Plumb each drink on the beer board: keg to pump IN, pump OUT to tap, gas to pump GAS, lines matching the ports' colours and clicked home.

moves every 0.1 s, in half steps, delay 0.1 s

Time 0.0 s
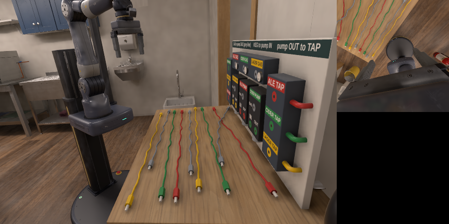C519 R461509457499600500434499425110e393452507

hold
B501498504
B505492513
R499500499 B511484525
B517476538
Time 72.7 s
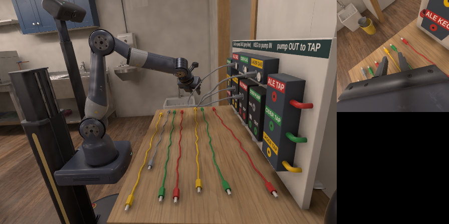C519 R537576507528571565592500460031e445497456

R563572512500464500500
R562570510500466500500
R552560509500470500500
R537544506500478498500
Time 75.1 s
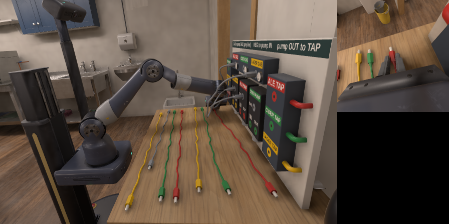C519 R560600521505570571600500492017e480526464

hold
R480488499
R457478499500502498500
R440460492500510498500
R428450484500518500500
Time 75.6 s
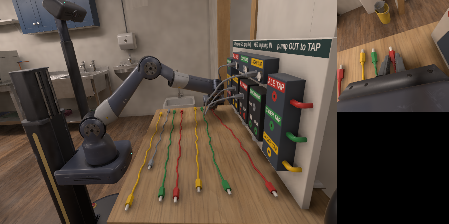C519 R552596520508570571599499489017e472517463

R420444473500526500500
R419440465498532500500
R418438461498534502500
R420438459500536502500
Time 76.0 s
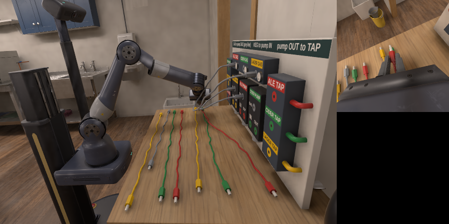C519 R535583513525571566594499466017e448499459

R429438453500536500500
R436434446500536500500
R449432440500536502500
R460432434500538502500
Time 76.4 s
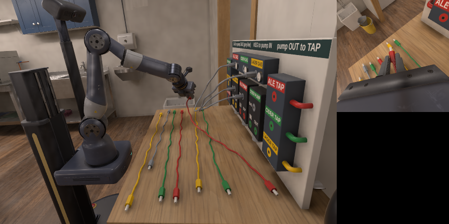C519 R521569502542570557581500441017e422490453

R475432425500538500500
R486430419498536500500
R498434413498536500500
R507442410500538500500
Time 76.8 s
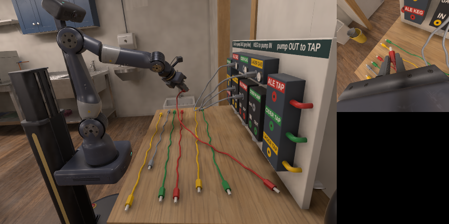C519 R517556487555570545564499423017e403489450

R517456408500538500500
R527468408500538500500
R539482406500538500500
R547496407498538500500
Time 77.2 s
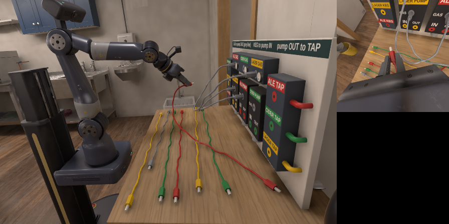C519 R521547467566570528540500408017e400489450

R553510408498538502500
R560520409500538500500
R562534412500536500500
R564544422498532500500
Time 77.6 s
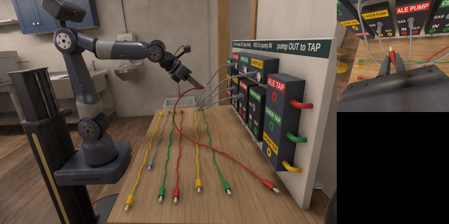C519 R535551445571570507509500400017e411489450

R564558433498526500500
R562570445500520500500
R556580460500516500500
R550584473500510500500
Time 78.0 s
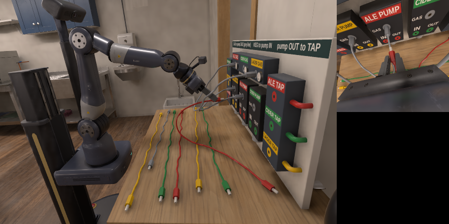C519 R547563434571571496494500400017e429491447

R536566486
R521550492
R510528498
hold
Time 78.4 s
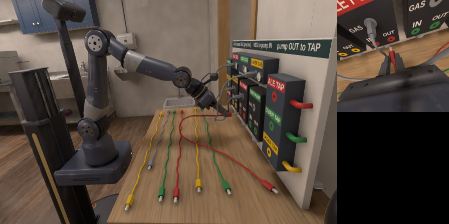C519 R554576431571570494491500400017e438494446

hold
hold
R502502498
R513500492
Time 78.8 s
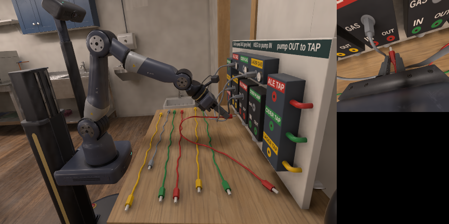C519 R554576431571570494491500400017e439494446

R522498488
R527496489
R527498493498502500500
R528500495
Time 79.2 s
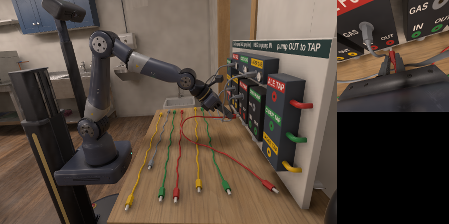C519 R559576429571571494491500400017e443496445

R528500497
R526498498
R528498497
R530498497
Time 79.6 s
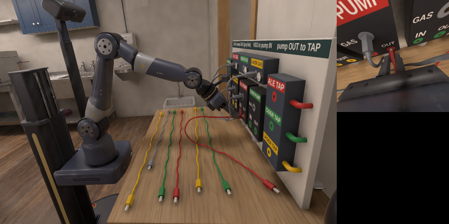C519 R564576429569572493490499400017e447498444

R534498496
R534498496
hold
hold
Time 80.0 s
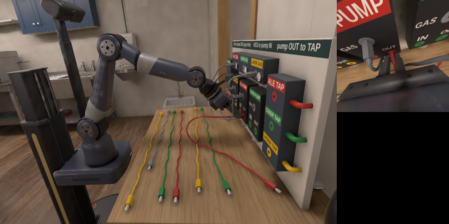C519 R565576429569572493490499400017e449499444

R518498497
R510500498
R502500500
R496500499
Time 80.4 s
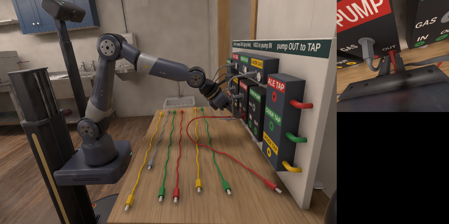C519 R565576429569572493491499400017e448498444

R496500499
hold
hold
hold
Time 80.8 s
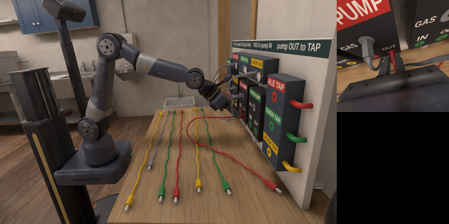C519 R565576429571570493491499400017e447498444

hold
R496498499500500502510
R496498499500500502509
hold
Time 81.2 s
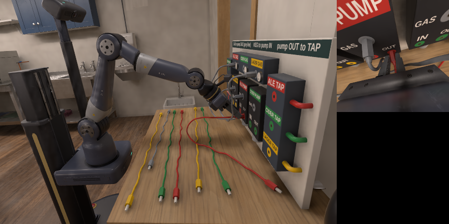C519 R564576428570571493491499400026e447498444

hold
R490494502
R472486503
R452470504500502498514
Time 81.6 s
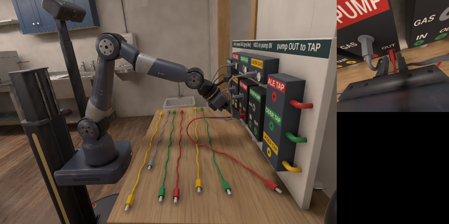C519 R563576429570571493491499400026e445497444

R438450504500506498500
R430432506500508498500
R426422506500508500500
R426422506500510500500
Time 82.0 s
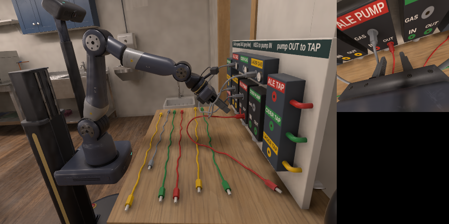C519 R549564430571570490486499401040e427491447

R428424504502510500500
R428424496502510500500
R428426484500512498500
R433434463500514498500
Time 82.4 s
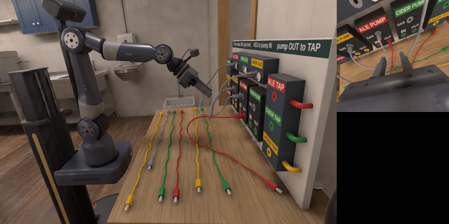C519 R532545429570569483477500403040e408489450

R443448439500514500500
R458466418500512500500
R472482403498512498500
R483494397498512498500
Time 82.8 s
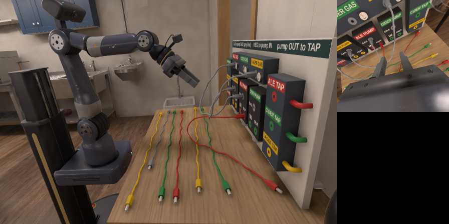C519 R522537415569569478469500405040e401489452

R486500395500510498500
R490506394500510498500
R495512395498512500500
R505524400498514500500
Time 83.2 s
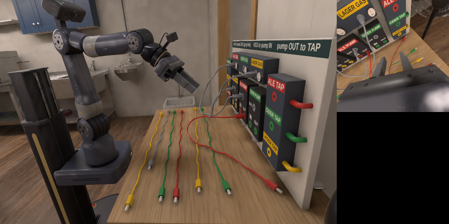C519 R519538392568568472462500408040e408489450

R517538408500514498500
R531556420500514498500
R543568440498512498500
R554576457498512498500
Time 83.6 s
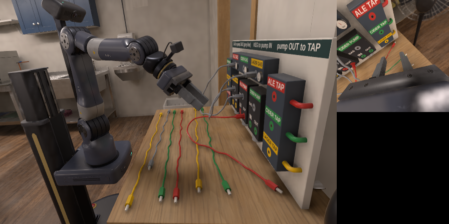C519 R526550372565567464452500412040e420490441

R558580472498512498500
R560584482498512498500
R560584484500510498500
R560582484500510498500
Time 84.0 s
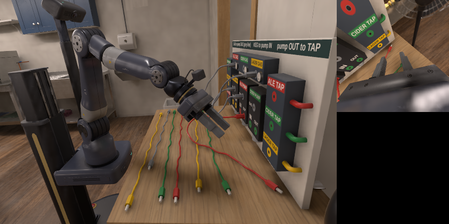C519 R537566367563566459445500416040e436495432

R560580484500510498500
R558578484498510498500
R556578482498510498500
R546566486500508498500
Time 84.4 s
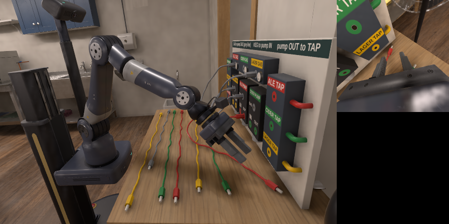C519 R550584363560565454439499421040e453505425

R533546490500506498500
R519526495
R506508499
R500500500
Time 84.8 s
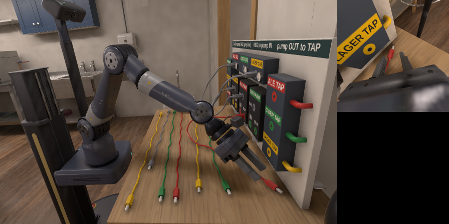C519 R557593361559565451436500423040e459510423

hold
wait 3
R496498501
hold
hold
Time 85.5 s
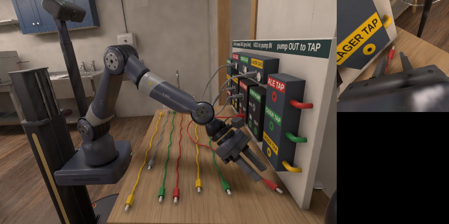C519 R557593361559565451436500423040e459510423

hold
R509506503500498498500
R519516503500494498500
R522522498
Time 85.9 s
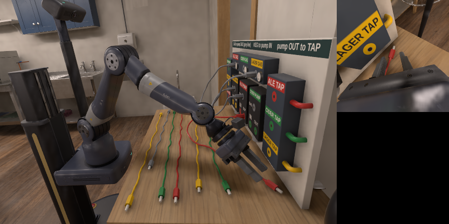C519 R559595362560564453438500422040e460511423

R519520491
R516518487
R512516488
R507508493
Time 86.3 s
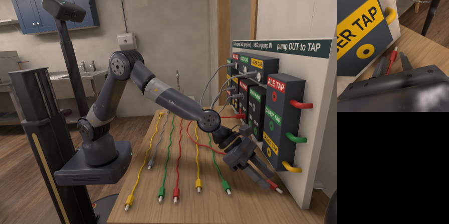C519 R563599359560564453438500421040e464515420

R502502498
hold
hold
R498496500500498500460
hold
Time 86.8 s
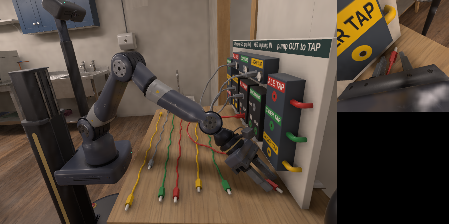C519 R563600359561564453439500421040e465516420

R498498500
hold
hold
hold
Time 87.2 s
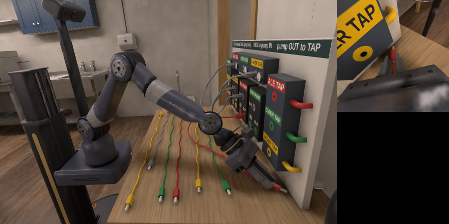C519 R563600359561564453439500421015e465516420

hold
hold
hold
hold
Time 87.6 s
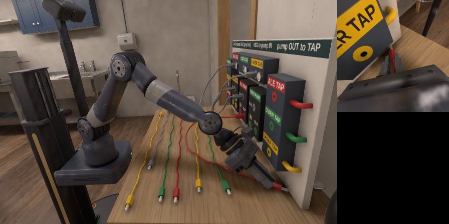C519 R563600359561564453439500421015e465516420

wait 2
R482492503
R464480504
R452454504500496500500
R452434504500490500500
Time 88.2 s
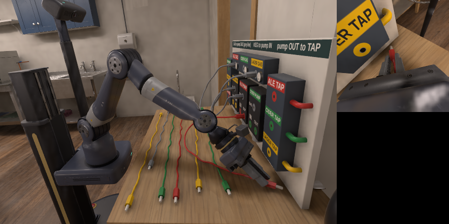C519 R557595359561564454440500420015e459510421

R459418507500484500500
R466408506500478500500
R471402509500476500500
R472402513500474500500
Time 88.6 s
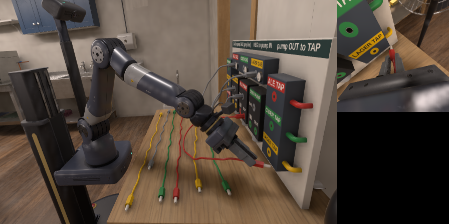C519 R549576361567564463452500412015e446501425

R472400517500474500500
R470400517500476500500
R469402519500476500500
R473404521500476500500
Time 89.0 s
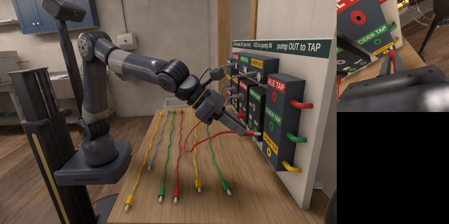C519 R543554365573564477469500405015e435496429

R490416522500474500500
R510428523500472500500
R525458516500478500500
R532486511500486500500
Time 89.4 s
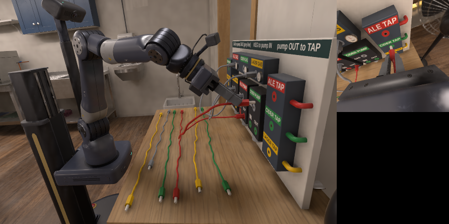C519 R544539369576565490487500401015e434496428

R525498506
hold
R500498500500500498500
R498500500
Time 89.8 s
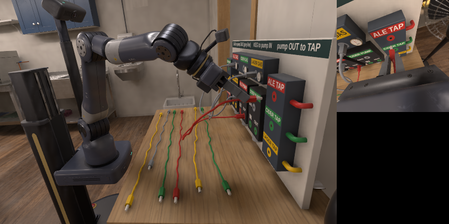C519 R547539370576564493490500400015e436497427

hold
hold
R509494494
R522492488500498500500
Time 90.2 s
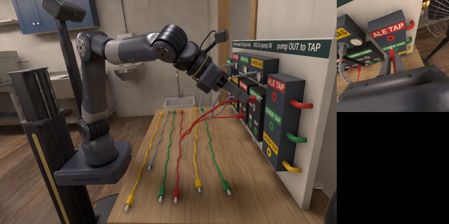C519 R548539369576564492490500400015e437497426

R527494489
R525496494
R526498498
R526498498
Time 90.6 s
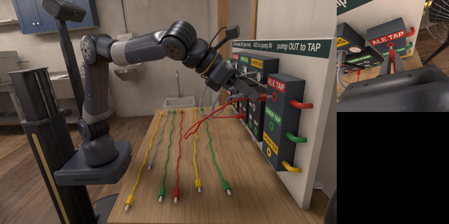C519 R554538367576564493491500400015e442500423

R524498498
R524498498
R526498498
R530498497
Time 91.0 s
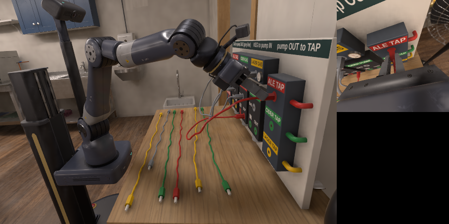C519 R558538367575566494491500400015e446503421

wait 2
R524500498
hold
R522500498
R516500497
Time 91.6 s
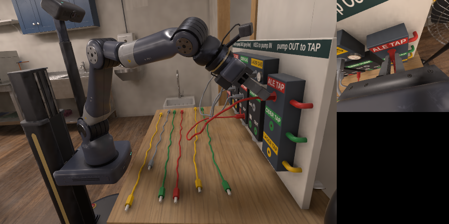C519 R558538367575566494491500400015e447503421

R508498499
R500498500
R494498501
hold
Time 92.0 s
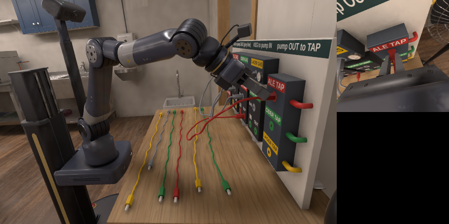C519 R558538367576564493491500400015e446502422

hold
R494498501500500500511
hold
R494498501
hold
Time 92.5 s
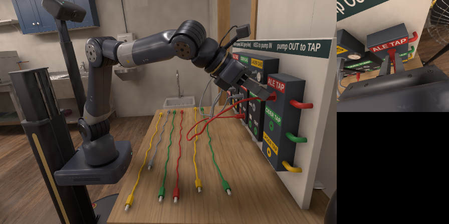C519 R558539367576564493491500400016e445502422

hold
hold
R496498501
R478492502
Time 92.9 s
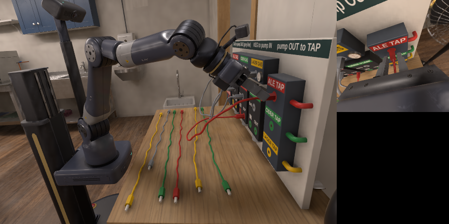C519 R557538367576564493491500400026e445502422

R456486503500504500505
R428484506500514500500
R406488508500524502500
R394492510501532504500
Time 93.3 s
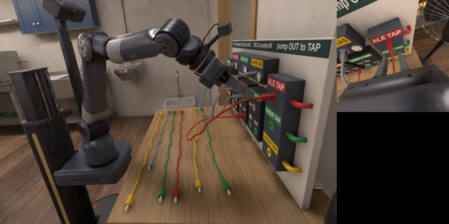C519 R543536368575564486481500402031e433495430

R396500509501536504500
R406514506501538504500
R417530504503538504500
R431550501503538504500
